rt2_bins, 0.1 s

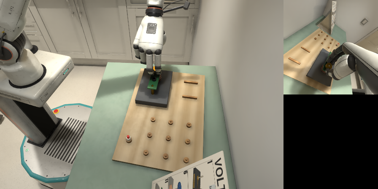R 653 143 110, 2 0 -100, 9 -100 0, 23, tips 20 45 176, 34 89 178, 9 90 178, -14 57 88, -30 57 79. Camera 829 -446 670, -25 59 -77, 94 33 -5

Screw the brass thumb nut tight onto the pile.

0 128 128 127 128 127 95 239 127 125 129 129 130 128 128 129 129 128 128 129 127 128 129
